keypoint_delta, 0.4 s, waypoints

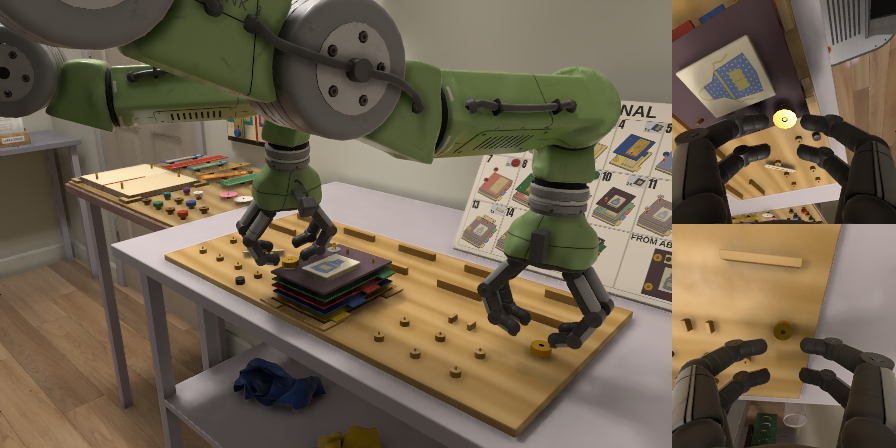R 225 339 567, -6 100 -7, 79 0 -61, 32, tips 18 -24 131, 18 24 131, -18 24 130, -18 -23 131. L -80 315 765, -7 98 18, -93 0 -37, 30, tips 19 23 130, 18 -23 131, -18 -22 131, -18 22 131. Base. Camera 1183, -1 33 94, 100 2 0

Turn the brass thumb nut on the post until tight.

R500500500496500503503500497t500500500i500500500m500500500r500500500 L502502501490499473476499511t500500500i500500500m500500499r500500500 B500500500
